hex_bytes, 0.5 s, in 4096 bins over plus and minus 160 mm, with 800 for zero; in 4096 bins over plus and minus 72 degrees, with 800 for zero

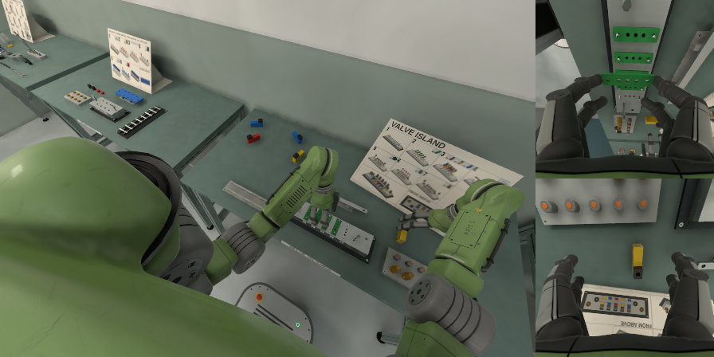R 534 665 228, 0 100 0, -86 0 52, 126, tips 18 -74 147, 18 74 147, -18 74 147, -18 -74 147. L 205 654 296, 24 95 -18, 52 3 85, 67, tips 18 45 147, 18 -38 146, -18 -34 146, -18 34 146. Base. Camera 765, 0 82 57, 100 0 0

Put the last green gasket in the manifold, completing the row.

7FF7FB8028008008000008008008008008008008008008008008008003F987DB00800800800954800800800800800800800800800800800800800800800
